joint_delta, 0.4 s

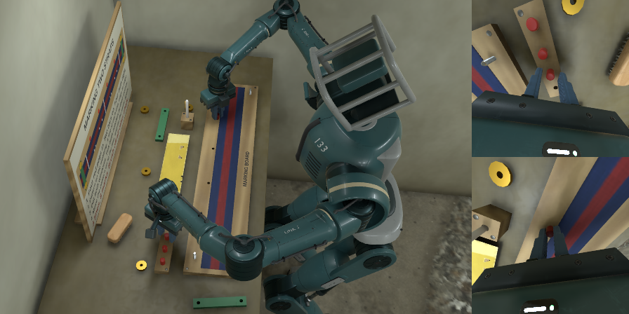R joints 105 69 -117 117 -90 77 -78, 391 -313 839, 0 0 -100, -82 -57 0, 13. L joints 94 32 -104 83 95 -78 106, 526 162 839, 0 0 -100, 83 -56 0, 31. Torso joints 316. Base. Camera 398 1006 2262, -4 -62 -78, -100 0 5

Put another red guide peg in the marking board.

R500500500500500499500487 L500500500500500500500469
